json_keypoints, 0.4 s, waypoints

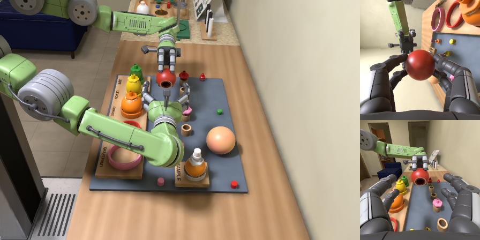R 530 -79 1061, 1 100 -1, 100 -1 0, 98, tips 18 -57 147, 18 57 146, -18 57 147, -18 -56 146. L 531 23 1044, 0 -97 -24, 0 24 -97, 48, tips 19 33 146, 18 -32 146, -18 -32 146, -18 33 146. Base. Camera 519 -843 1604, 6 76 -65, 100 -3 6
{"right": {"points": [529.2, -199.3, 1061.6, 470.9, -78.9, 1060.9, 588.9, -79.6, 1061.0], "thumb": [18.4, -57.0, 146.7], "index": [18.4, 57.0, 146.5], "middle": [-18.4, 56.9, 146.7], "ring": [-18.4, -56.5, 146.3]}, "left": {"points": [531.0, 139.4, 1073.0, 530.5, 31.2, 1010.8, 530.6, 14.7, 1077.1], "thumb": [19.1, 32.7, 146.1], "index": [18.4, -31.5, 146.1], "middle": [-18.4, -32.1, 146.1], "ring": [-18.4, 33.1, 146.4]}, "base": [0.0, 0.0, 0.000]}

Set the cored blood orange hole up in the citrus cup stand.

{"right": {"points": [529.2, -199.4, 1061.4, 470.9, -79.0, 1060.8, 589.0, -79.7, 1061.0], "thumb": [18.9, -57.1, 146.6], "index": [18.4, 58.1, 146.2], "middle": [-18.4, 56.5, 146.7], "ring": [-18.4, -56.5, 146.2]}, "left": {"points": [531.3, 125.2, 1062.8, 531.0, 5.4, 1035.3, 530.9, 5.0, 1088.6], "thumb": [18.9, 20.6, 143.4], "index": [18.4, -12.7, 141.5], "middle": [-18.4, -14.0, 141.2], "ring": [-18.4, 12.6, 141.6]}}
